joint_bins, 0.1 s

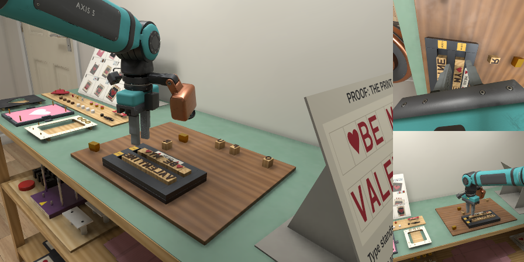R joints -1 9 98 0 73 90, 740 13 76, 0 0 -100, 100 1 0, 33. Camera 192 -351 351, 86 34 -37, 38 -92 3

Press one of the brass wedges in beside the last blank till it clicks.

130 135 118 128 131 91 76
